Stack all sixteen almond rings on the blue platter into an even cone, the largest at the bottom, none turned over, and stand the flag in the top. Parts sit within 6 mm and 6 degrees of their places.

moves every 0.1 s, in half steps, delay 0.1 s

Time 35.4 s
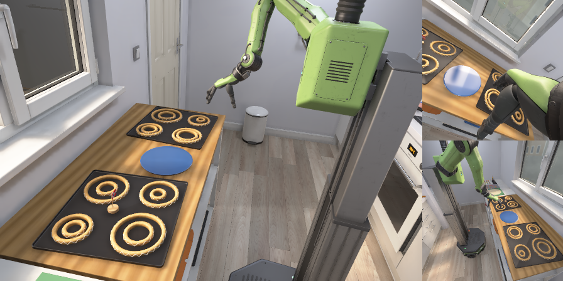C529 R521615545500600500404500530096t515488623i521606624m504606625r487607622e562502566

hold
Rt500499499i500502499
Rt500492497i500509496m500505498r500503499
Rt498485492i500516491m500514492r500510495
Rt499480487i500524484m500517488r500514491
Rt500483487i500518486m500516488r500520485
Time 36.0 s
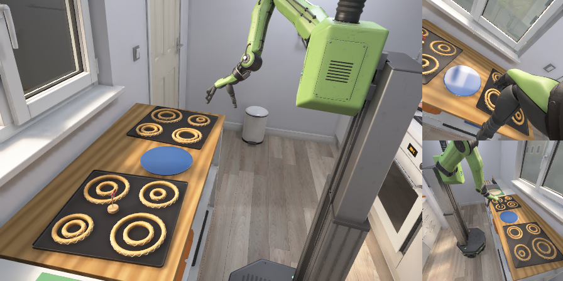C529 R521615545500600500404500530096t515481620i521611622m504611623r487610620e562502566

Rt499490490i500511490m500512490
Rt501495495i500504495m500508494r500510491
hold
Rt501499499
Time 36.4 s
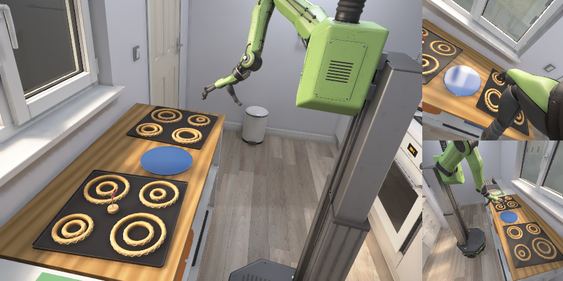C529 R521615545500600500404500530096t514465607i521629608m504629610r487629606e562502566

Ri500500499 B500500497
B498500489
B497500478
B496500467
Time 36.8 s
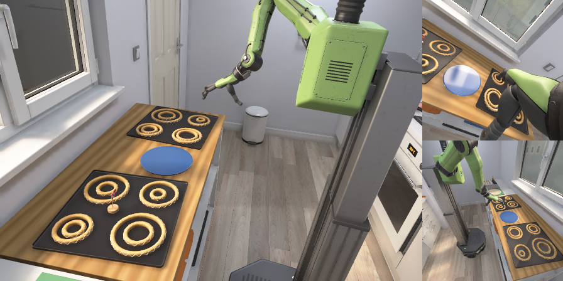C529 R522615546500600500405500531096t515464606i521629607m504630609r487631604e564502567

B494500457
R504500501 B492500449
R504500501 B492500441
B491501434
